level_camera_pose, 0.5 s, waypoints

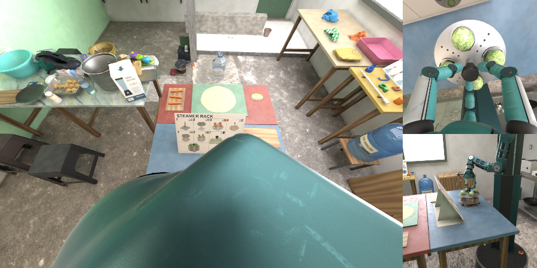R 165 766 197, 0 100 0, 73 0 -68, 35, tips 0 -25 152, 23 13 152, -22 13 152. Base. Head -52 62. Camera 914, 0 88 47, 100 0 0
R541692299500600500573500432035t500500500i500500500m500500500 B500500500 E500500

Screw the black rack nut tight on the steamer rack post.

R541692299500600500514500401015t500512494i482489491m518489490 E501500
